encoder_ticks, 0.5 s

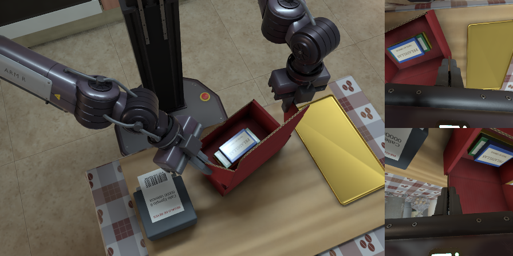R joints 10 35 -53 102 -19 -34 36, 435 -9 160, 45 49 -75, -73 68 0, 2. L joints -22 2 -7 115 30 -87 -28, 354 221 162, 10 -1 -99, 9 100 0, 2. Torso joints 916. Base. Camera 624 -102 840, -39 12 -91, 31 95 0
2162,2446,1443,3207,1837,1660,2461,2,1800,2067,1963,3359,2387,1060,1733,2,916,0,0,2048

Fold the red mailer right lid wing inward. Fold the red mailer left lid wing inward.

2096,2383,1318,3212,2265,1591,2349,3,1794,2135,1839,3359,2532,1130,1951,3,916,0,0,2048
